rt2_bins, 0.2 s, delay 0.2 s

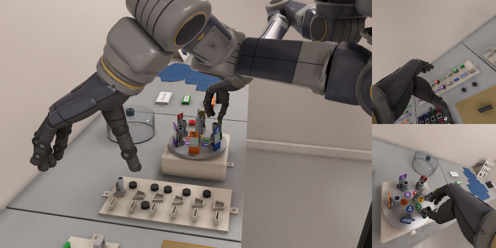R 380 -261 167, 6 5 -100, 77 -64 1, 23, tips 14 28 124, 24 66 125, 6 66 125, -10 41 60, -22 40 54. L 497 343 359, 0 0 -100, -100 0 0, 96, tips 15 12 123, 21 -106 124, 4 -106 125, -13 -107 122, -28 -104 102. Base. Camera 302 710 612, 16 -88 -44, -98 -18 1

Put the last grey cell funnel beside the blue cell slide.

0 128 129 133 127 128 133 193 128 128 128 128 128 128 128 128 128 128 128 129 128 127 129 128 128 128 128 128 128 0 128 128 128 128 128 128 128 128 128 128 128 128 128 128 128 128 128 128
